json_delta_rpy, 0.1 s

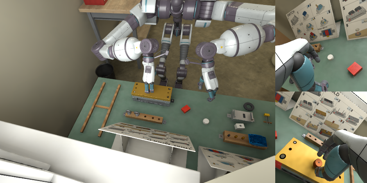R 693 -70 126, -2 1 -100, 100 1 -2, 33, tips 21 31 153, 34 85 154, 9 85 154. L 690 242 134, 0 0 -100, -83 -56 0, 41, tips 22 -16 146, 22 -100 148, 8 -54 93. Base. Camera 1256 88 925, -52 -24 -82, -26 96 -11

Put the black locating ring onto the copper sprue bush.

{"right": {"position": {"x": 2.4, "y": -10.8, "z": 6.3}, "grip": 0.21}, "left": {"position": {"x": -3.5, "y": 22.5, "z": -3.0}, "rotation": {"roll": -0.3, "pitch": -0.4, "yaw": 2.3}}}
